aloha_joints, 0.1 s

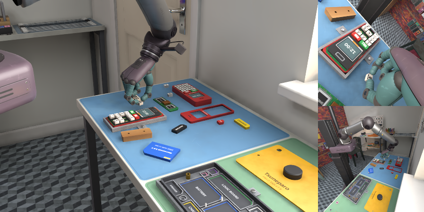R joints 25 76 34 66 -26 83 -157, 517 -52 14, 0 0 -100, -97 25 0, 3, tips 18 33 106, 19 59 108, 6 44 63, -10 42 56, -22 41 52. Torso joints 745. Base. Camera -260 -647 450, 76 51 -41, 56 -83 0
[0.433, 1.325, 0.591, 1.152, -0.461, 1.453, -2.732, 0.03, 0.018, 0.033, 0.106, 0.019, 0.059, 0.108, 0.006, 0.044, 0.063, -0.010, 0.042, 0.056, -0.022, 0.041, 0.052, 0.745, 0.000, 0.000, 0.000]

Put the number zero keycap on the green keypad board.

[0.479, 1.242, 0.610, 1.222, -0.401, 1.454, -2.661, 0.00, 0.019, 0.037, 0.103, 0.019, 0.054, 0.106, 0.006, 0.045, 0.063, -0.011, 0.043, 0.055, -0.022, 0.042, 0.051, 0.745, 0.000, 0.000, 0.000]
